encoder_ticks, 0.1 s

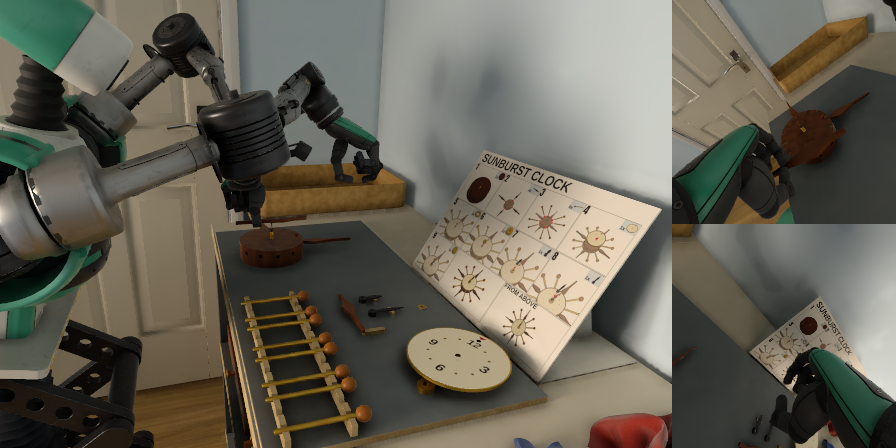R joints 120 -3 -90 64 66 -93 60, 608 76 207, -1 -26 -97, 100 -1 0, 8, tips 18 31 106, 18 63 108, 6 44 74, -10 40 66, -21 39 59. L joints 147 17 -121 117 113 -101 172, 407 110 127, 8 8 -99, -2 -100 -8, 0, tips 18 -36 106, 19 -53 108, 7 -45 62, -10 -43 55, -22 -42 51. Torso joints 164. Base. Camera 280 -776 457, 30 89 -34, 95 -31 3
3417,2011,1021,2776,2802,985,2733,8,18,31,106,18,63,108,6,44,74,-10,40,66,-21,39,59,3716,2236,669,3384,3330,899,4005,0,18,-36,106,19,-53,108,7,-45,62,-10,-43,55,-22,-42,51,164,0,0,2048

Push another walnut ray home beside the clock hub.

3419,2007,1021,2777,2802,982,2735,8,18,31,106,18,63,108,6,44,74,-10,40,66,-21,39,59,3719,2242,669,3392,3329,900,4007,0,18,-43,102,20,-46,104,7,-45,62,-10,-43,55,-22,-42,51,164,-22,16,2048
